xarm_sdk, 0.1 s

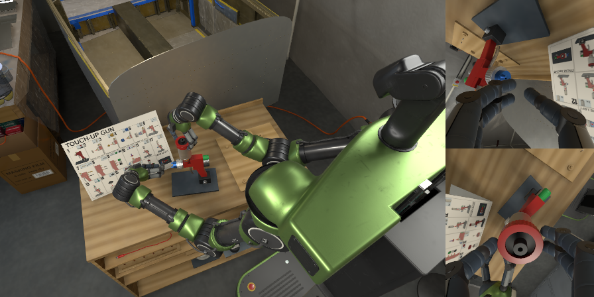R 605 226 1201, 1 0 -100, -91 -42 -1, 57, tips 0 -38 146, 12 37 147, -12 37 147. L 633 344 1075, 27 -80 -54, 86 45 -25, 11, tips 0 15 146, 12 -13 146, -12 -13 147. Base. Camera -84 457 2066, 52 -32 -79, -53 -85 -1
right.set_servo_cartesian([605.2, 225.7, 1201.4, -179.5, -0.1, -65.2])
right.set_gripper_position(387)
right.move_thumb(0.0, -37.6, 145.8)
right.move_index(11.5, 36.7, 146.8)
right.move_middle(-11.5, 37.2, 146.6)
left.set_servo_cartesian([633.4, 344.3, 1075.0, -155.4, 53.5, 138.2])
left.set_gripper_position(73)
left.move_thumb(0.0, 14.6, 145.6)
left.move_index(11.5, -13.3, 146.4)
left.move_middle(-11.5, -13.4, 146.8)
base.move(0.0, 0.0, 0.0)

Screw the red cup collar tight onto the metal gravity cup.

right.set_servo_cartesian([605.0, 225.9, 1201.4, -179.6, -0.1, -73.2])
right.set_gripper_position(272)
right.move_thumb(0.0, -34.4, 145.6)
right.move_index(11.5, 34.7, 146.8)
right.move_middle(-11.5, 35.1, 146.6)
left.set_servo_cartesian([633.1, 344.4, 1075.1, -155.4, 53.5, 138.2])
left.set_gripper_position(75)
left.move_thumb(0.0, 14.6, 145.5)
left.move_index(11.5, -13.9, 146.4)
left.move_middle(-11.5, -13.3, 146.9)
